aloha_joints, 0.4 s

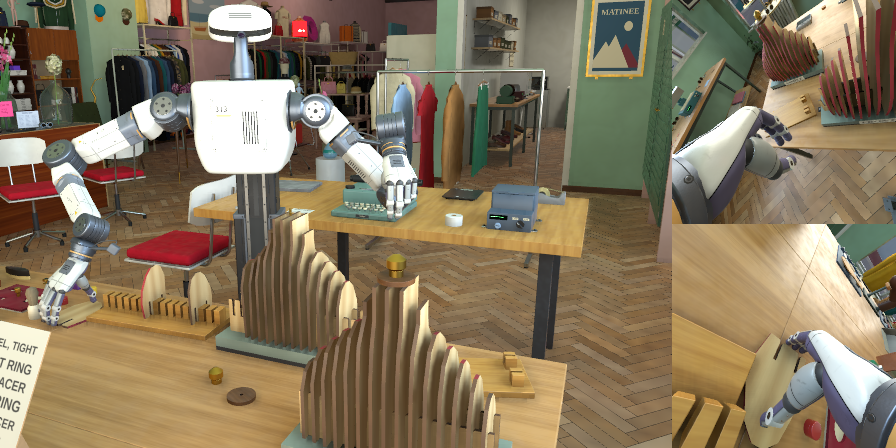R joints 26 66 -63 105 22 -61 80, 440 -398 20, -16 -5 -99, 90 -43 -12, 96, tips 15 -17 120, 21 111 121, 4 112 123, -12 112 119, -28 109 99. L joints 4 43 26 125 44 -100 15, 440 440 293, 0 0 -100, -98 -17 0, 23, tips 15 -28 124, 23 -66 126, 6 -66 125, -10 -40 66, -22 -39 60. Torso joints 769. Base. Camera 1855 404 637, -96 -7 -26, -7 100 -1
[0.063, 0.748, 0.457, 2.185, 0.763, -1.746, 0.253, 0.24, 0.015, -0.028, 0.124, 0.023, -0.066, 0.126, 0.006, -0.066, 0.125, -0.010, -0.040, 0.066, -0.022, -0.039, 0.060, 0.446, 1.156, -1.108, 1.835, 0.391, -1.073, 1.390, 1.00, 0.015, -0.017, 0.120, 0.021, 0.111, 0.121, 0.004, 0.112, 0.123, -0.012, 0.112, 0.119, -0.028, 0.109, 0.099, 0.769, 0.000, 0.000, 0.000]

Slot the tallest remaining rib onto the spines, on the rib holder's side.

[0.063, 0.748, 0.457, 2.186, 0.763, -1.746, 0.253, 0.24, 0.015, -0.027, 0.125, 0.023, -0.066, 0.126, 0.006, -0.066, 0.125, -0.010, -0.040, 0.067, -0.021, -0.039, 0.060, 0.437, 1.161, -1.108, 1.848, 0.383, -1.076, 1.400, 1.00, 0.014, -0.017, 0.120, 0.021, 0.112, 0.121, 0.004, 0.112, 0.123, -0.012, 0.112, 0.119, -0.028, 0.109, 0.099, 0.769, 0.000, 0.000, 0.000]
